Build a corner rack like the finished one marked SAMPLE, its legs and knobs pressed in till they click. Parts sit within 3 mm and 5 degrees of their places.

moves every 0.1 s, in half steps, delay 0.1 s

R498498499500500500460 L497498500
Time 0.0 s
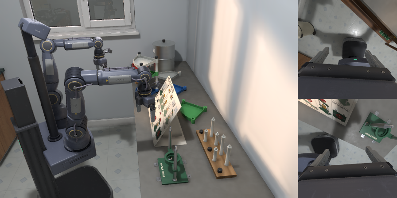C529 R490672510500600500561500420110e413611497 L410671646500600500560500420110e334610628

R504496485502502497460
R512492464506506492460
R520486440508510486500 L498500499
R527482420509514482500
R531478408510516480500
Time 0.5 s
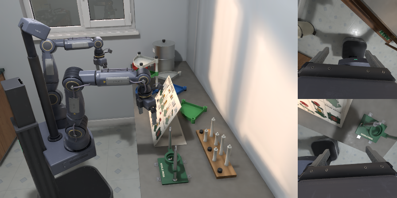C529 R494670501507600504556500417110e412610497 L410671646500600500560500420110e334610628

R532478407511516478500
R534480408510516477500
R534478405508516476460
R532478407508516476461
R532478407508516476500
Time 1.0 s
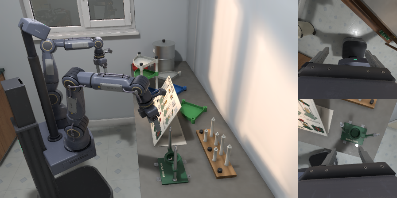C529 R503664477527596511543498410060e413611497 L410671646500600500560500420110e334610628

R531480408507516478500
R532478411505514476500
R526482425504512481500
R518486443504510485500
R511490466502506491500
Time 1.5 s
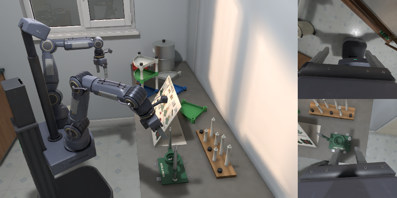C529 R512660454546588512531496405042e421614495 L410671646500600500560500420110e334610628

hold
R498498499
hold
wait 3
R494496501
hold
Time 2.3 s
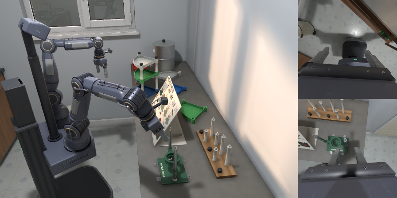C529 R513659451549587511529496405042e423615494 L410671646500600500560500420110e334610628

R494496501
hold
hold
B501500500
B508501503
B520501507
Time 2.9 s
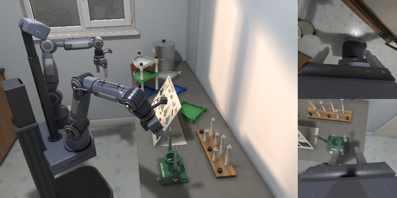C529 R512659452549587511529496405042e423615494 L410670646500600500560500420110e334610628

B534502512
B545503516
B554505519
B561505521
B564505522
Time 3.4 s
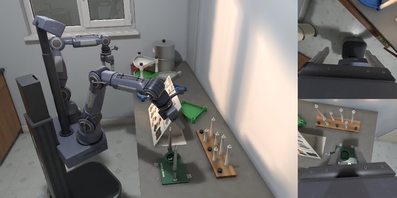C529 R534659475548587514535496406042e440615510 L421670664500600500565500424110e344610639

B563505523
B560505522
B553505519
B543504515
B532502511
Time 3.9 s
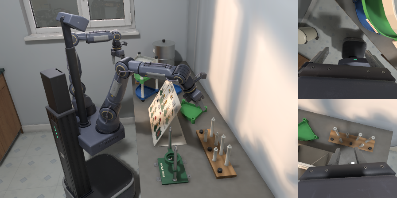C529 R562659511546587517542496409042e466615539 L435671690500600500570500429110e361610660

B519501507
hold
R494498497501500499500
hold
hold
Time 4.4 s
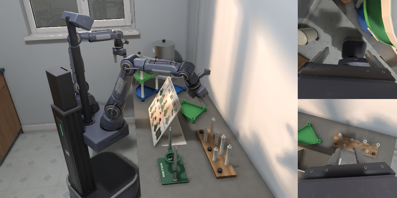C529 R567659518547586519543496410042e473614547 L437670695500600500572500430110e365610666

hold
hold
hold
hold
E487499
E460498
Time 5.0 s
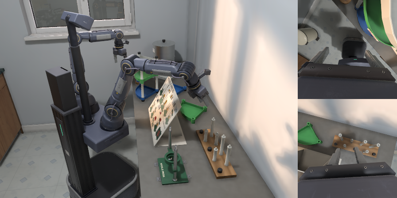C529 R568659519547586519543496410042e473615547 L438671696500600500572500430110e365610667

E425496
E394495
E375494
E374494
E389495
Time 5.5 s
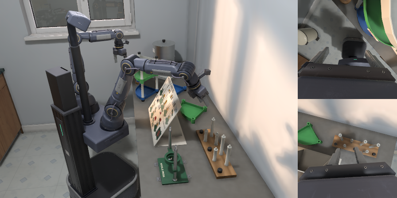C529 R568659519547586519543496410042e473615547 L438671696500600500572500430110e365610667

E420496
hold
hold
hold
hold
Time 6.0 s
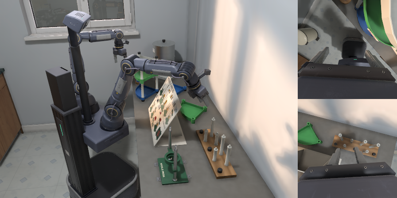C529 R568659519547586519543496410042e473615547 L438671696500600500572500430110e365610667

hold
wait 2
R504520486502504496500
R512544470504506492500
R517564454506508490500
R521576446508510490500
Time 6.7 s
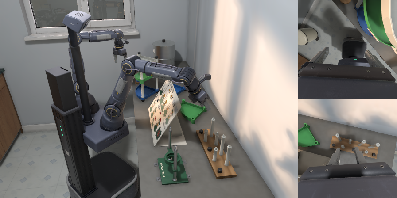C529 R569665515550584519541496409042e474615547 L438671696500600500572500430110e365610667

R523582442508510488500
R523584442508508486500
R523578446506508486500
R525574452506508488500
R524560464506508488500
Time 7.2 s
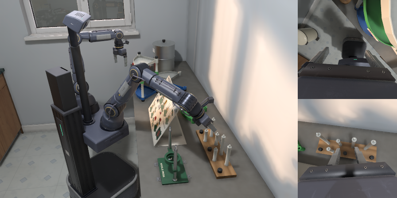C529 R576687500560577520533499406042e484623541 L438671696500600500572500430110e365610667

R520544476504506490500
R510520488
R502506496
hold
hold
R512514506
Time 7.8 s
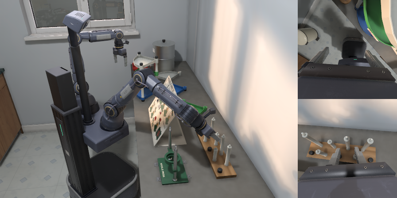C529 R580695495565573520530500404042e489628536 L438671696500600500572500430110e365610667

R528530510
R540546513
R542546515
R538544516
R532536512
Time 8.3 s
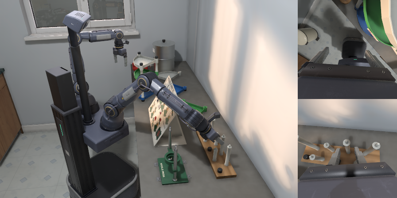C529 R588704498565574520530500405042e495634535 L438671696500600500572500430110e365610667

R526528508
R522524508
R512512504
hold
hold
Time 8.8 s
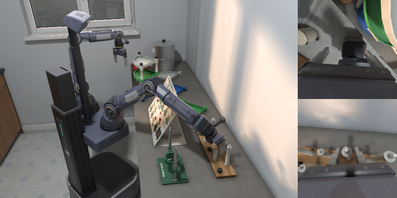C529 R595712500565573520530500405042e500640534 L438671696500600500572500430110e365610667

R496498500502500498460
R496498500502500500460
R496498500500500500460
hold
R498496500500500500466
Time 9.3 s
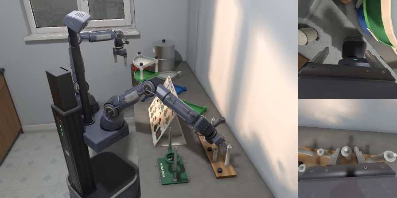C529 R595712500565573520530500404034e500640534 L438671696500600500572500430110e365610667

hold
R498498500
hold
hold
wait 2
R498472502
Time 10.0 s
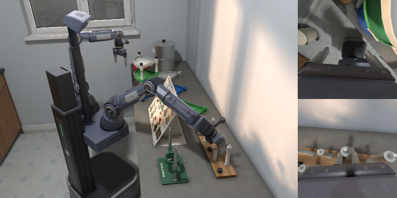C529 R595712500565573520530500404017e500640534 L438671696500600500572500430110e365610667

R498448504
R496436510500498500500
R494442514500496500500
R494452518500496500500
R494456524500494500500
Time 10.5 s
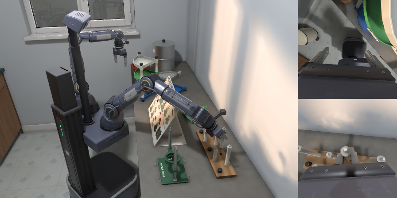C529 R595700502565573521531500405017e497636536 L438671696500600500572500430110e365610667

R494444540500492500500
R491428554500488500500
R487420570498486502500
R485422582498484502500
R483428590500484502500
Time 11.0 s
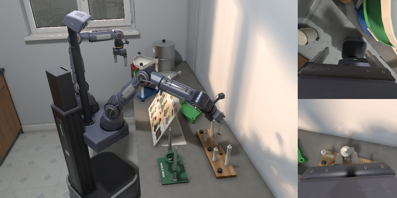C529 R593683516562574527540499408017e492629541 L438671696500600500572500430110e365610667

R479434596500484502500
R477444598500482502500
R475452602500482500500
R473460606500482500500
R473464608500482500500
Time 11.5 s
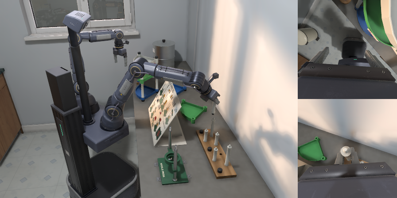C529 R588668543556575535554500416017e483619548 L438671696500600500572500430110e365610667

R473472608500484502500
R471478610500484502500
R469484612500482500500
R467486614500482500500
R467490614500482500500
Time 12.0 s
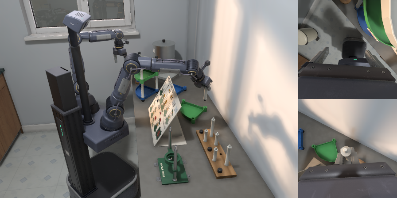C529 R581663572549575543566500425017e474614551 L438671696500600500572500430110e365610667

R467494614500482500500
R469500610500484500500
R467504612500484500500
R467506612500482500500
R467508610500482500500
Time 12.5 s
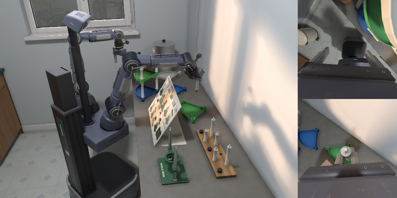C529 R573663602542576550577499436017e472613553 L438671696500600500572500430110e365610667

R467510612502482500500
R465514610502484500500
R465518610500484500500
R465518610500482500500
R465518608500482500500
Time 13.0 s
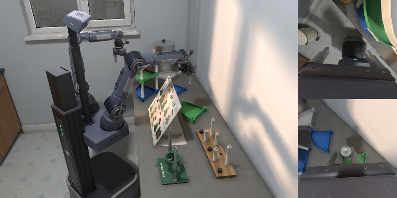C529 R565667632533576556586500449017e477614559 L438671696500600500572500430110e365610667

R465520606502482500500
R465524608502482500500
R465526604502484500500
R463526606502484498500
R463528604500482498500
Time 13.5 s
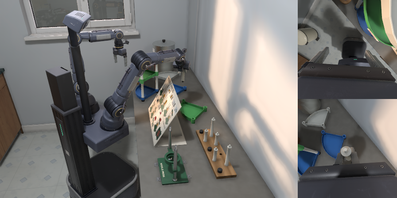C529 R556674660524575561593500463017e484617570 L438671696500600500572500430110e365610666

R465530604500482500500
R465530602502482500500
R463534602502480500500
R463534600502480500500
R461536602502480500500
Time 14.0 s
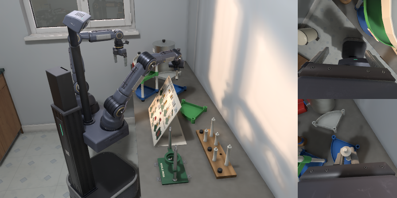C529 R547683688513575565598500480017e492625586 L438671696500600500572500430110e365610666

R463536600502480498500
R461538598504480498500
R461542598504478500500
R459544597504476500500
R463542588502478500500
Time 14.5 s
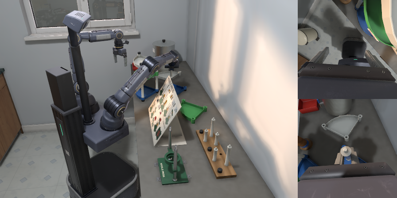C529 R537694715500574567600500500017e497639607 L438671696500600500572500430110e365610666

R469534570502482500500
R477522548502486500500
R488510522502492500500
hold
hold
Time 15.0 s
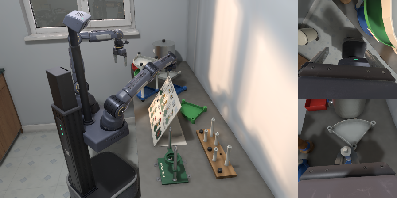C529 R531701729491573568599500513017e497654622 L438671696500600500572500430110e365610666

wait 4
R500498496
hold
hold
hold
R500512502
R500526504
